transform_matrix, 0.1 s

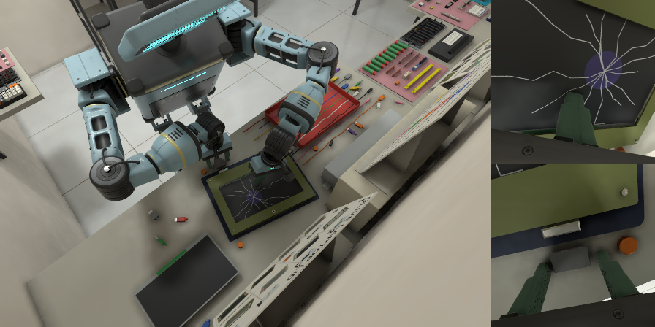R 364 -8 13, 1 0 -100, -9 -100 0, 59. L 519 68 29, -3 -34 -94, -8 -93 34, 0. Base. Camera 899 -174 907, -45 24 -86, 52 86 -4
right matrix: 0.996 -0.089 0.006 0.364 -0.089 -0.996 0.003 -0.008 0.005 -0.004 -1.000 0.013; gripper: 0.059
left matrix: 0.996 -0.085 -0.030 0.519 -0.090 -0.935 -0.343 0.068 0.001 0.344 -0.939 0.029; gripper: 0.000
base: 0.000 0.000 0.000

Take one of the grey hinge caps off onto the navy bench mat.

right matrix: 0.996 -0.089 0.002 0.366 -0.089 -0.996 0.003 -0.008 0.002 -0.003 -1.000 0.012
left matrix: 0.996 -0.082 -0.036 0.519 -0.089 -0.938 -0.336 0.069 -0.006 0.338 -0.941 0.025
